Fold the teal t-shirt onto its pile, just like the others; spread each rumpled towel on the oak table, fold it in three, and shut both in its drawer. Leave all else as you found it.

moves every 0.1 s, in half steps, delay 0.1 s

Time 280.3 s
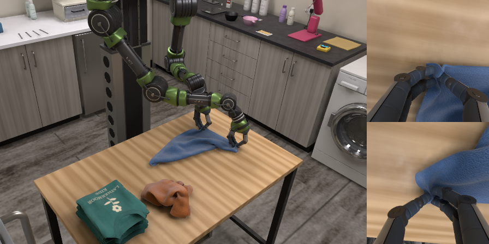C534 R574753585503600506416500554000t500498644i512514645m488511648e473694608 L530754623496600497573501431001t500526643i512505644m488510641e491708717

R493478493498506497500 L501484502500504496500
R491468489498508497500 L504474500497508492500
R486458485497510495500 L508464497494510487500
R481450481497514495500 L509456496492512484500
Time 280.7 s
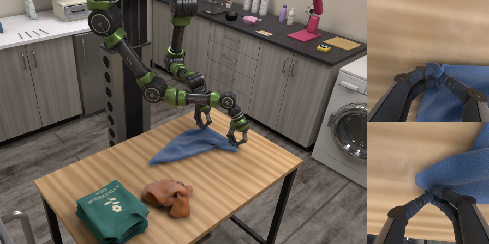C534 R573750584504600505417501556000t500498644i512515645m488511648e471695608 L531751623499600496571498429001t500526643i512505644m488510641e491708718

R478444476496516493500 L512450492489514483500t500473489
R475442473496516493500 L513446491488514482500
R474440471494518494500 L515444490485514481500
R472438468493520493500 L517442489483512478500
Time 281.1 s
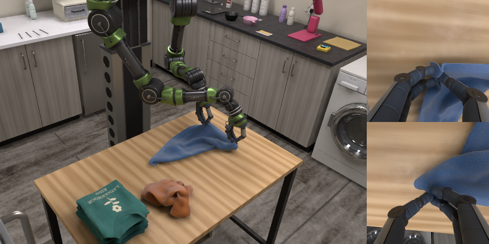C534 R570742581508600503422505563000t500498644i512514645m488511648e468697608 L533744622507599491565488425001t500525643i512505644m488510641e490707720

R470438465490520492500 L517442489482512476500
R466438462490522492500 L516442487481512474500
R465436461489522490500 L518440484479514475500
R462436460489522490500 L520442483478514474500
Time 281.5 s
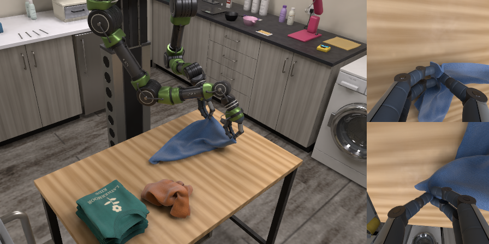C534 R566732575513599497430511571000t500498644i512514645m488511648e465699608 L537734620519596480557473423001t500526643i512505644m488510641e490706723

R461436458489522490500 L521442481475512473500
R461436458491522489500 L523444480474510471500
R462438460491522489500 L524444478474510471500
R463438462491522489500 L525444477474508471500
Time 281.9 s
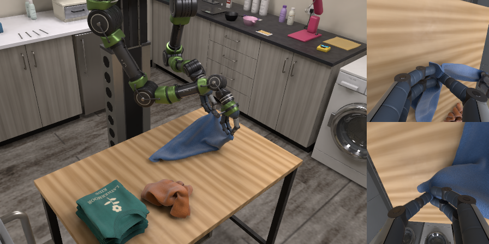C534 R561722568518598489440519578000t500498644i512514645m488511648e462701607 L541725616531589467547455424001t500526643i512505644m488510641e488705727

R466440462491522489500 L526446474473508472500
R470440465491522489500 L528448473470506472500
R471442466491522489500 L528450470469506470500
R471442466492522488500 L529450467468506468500
